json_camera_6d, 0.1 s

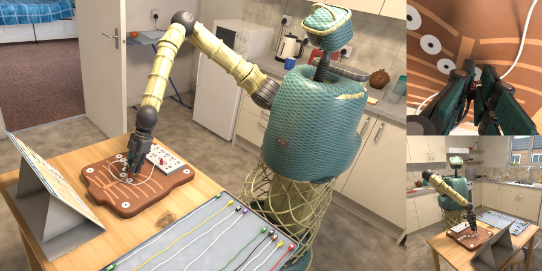R -287 136 1187, -31 90 30, 73 43 -54, 11. Base. Camera 846, 12 -85 -51
{"arm": {"position": [-0.287, 0.136, 1.187], "rotation": [0.615, -0.055, 0.787, 0.727, 0.426, -0.538], "gripper": 0.011}, "base": [0.000, 0.000, 0.000]}

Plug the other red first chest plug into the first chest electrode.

{"arm": {"position": [-0.288, 0.147, 1.194], "rotation": [0.615, -0.055, 0.786, 0.727, 0.426, -0.539], "gripper": 0.000}, "base": [0.000, 0.000, 0.000]}
